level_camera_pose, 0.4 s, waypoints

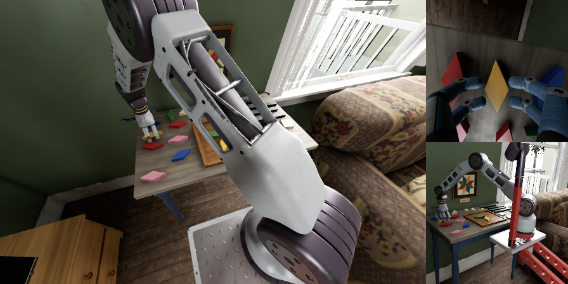R -305 526 491, 0 100 0, -48 0 88, 40, tips 19 -29 131, 18 26 131, -18 26 131, -18 -26 131. Camera 541, 0 76 64, 100 0 0
R424632373500600500452500588040t500500500i500500500m500500500r500500500

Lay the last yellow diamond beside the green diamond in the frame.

R424632373500600500452500588027t500506500i500492500m500492500r500508500
